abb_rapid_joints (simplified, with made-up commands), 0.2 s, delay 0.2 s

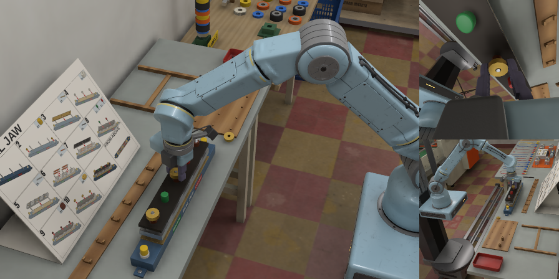R joints -22 40 -8 88 -10 62 -73, 604 169 111, 0 0 -100, 93 -37 0, 28. Torso joints 506. Base. Camera 238 988 1003, 25 -71 -66, -94 -33 0
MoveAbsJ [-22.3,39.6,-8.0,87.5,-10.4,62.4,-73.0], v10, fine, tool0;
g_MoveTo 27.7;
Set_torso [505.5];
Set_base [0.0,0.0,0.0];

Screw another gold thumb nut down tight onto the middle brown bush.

MoveAbsJ [-31.6,42.6,-22.9,84.7,0.5,66.2,-32.3], v300, fine, tool0;
g_MoveTo 17.1;
